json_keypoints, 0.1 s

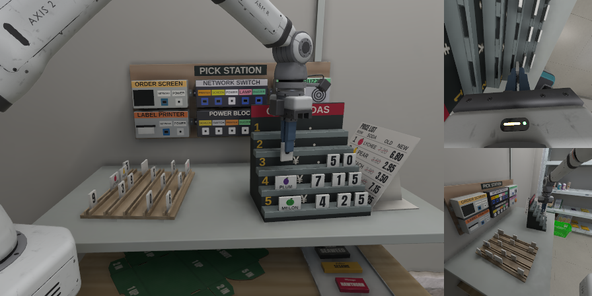R 484 -456 166, 0 1 -100, -87 -49 0, 4. Camera -226 -404 337, 96 15 -24, 15 -99 -1
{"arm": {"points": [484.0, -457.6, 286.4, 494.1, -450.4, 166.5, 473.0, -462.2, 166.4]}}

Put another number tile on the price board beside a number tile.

{"arm": {"points": [501.2, -503.8, 278.0, 510.2, -500.3, 158.0, 491.3, -507.4, 158.1]}}
